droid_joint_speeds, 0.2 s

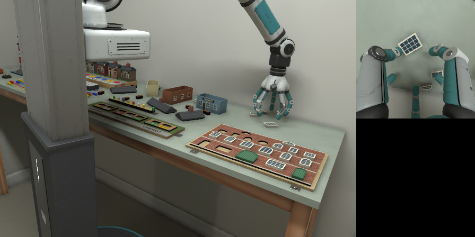R joints 21 66 69 0 45 -85, 671 -233 897, 0 0 -100, 44 90 0, 100, tips 0 -58 147, 55 -18 147, 34 47 147, -34 47 146, -56 -18 147. Torso joints 829. Base. Camera -315 -819 1244, 61 71 -35, 77 -63 6

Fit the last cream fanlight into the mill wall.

[-0.23, 0.25, -0.41, -0.03, 0.18, 0.43, 0.37, 0.000, 0.000, 0.000, 0.000, 0.000, 0.000, 0.000, 0.000, 0.000, 0.000, 0.000, 0.000, 0.000, 0.000, 0.000, 0.000, 0.000, 0.000, 0.00]
